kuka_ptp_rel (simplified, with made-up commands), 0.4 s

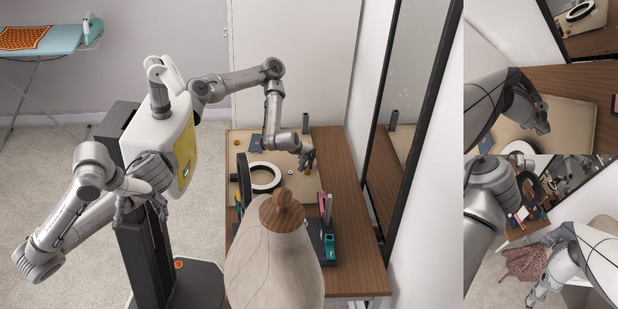R joints 124 147 -66 125 -47 113 158, 129 -427 571, -3 -23 -97, 76 63 -17, 104, tips 9 -10 133, 25 112 135, 7 113 135, -11 113 131. L joints 59 66 -89 133 38 -100 145, 519 313 148, 2 -1 -100, -53 -85 0, 8, tips 17 -34 122, 18 -69 124, 7 -47 72, -11 -45 64. Torso joints 795. Base. Camera 588 -1190 1515, -19 73 -65, 98 22 -4

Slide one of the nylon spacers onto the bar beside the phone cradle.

R: PTP_REL {A1 -0.04, A2 -0.07, A3 0.15, A4 -0.08, A5 0.09, A6 0.07, A7 0.07}
L: PTP_REL {A1 5.66, A2 -8.42, A3 1.37, A4 -5.44, A5 2.25, A6 1.23, A7 -6.53}
L: GRIP(0.0)
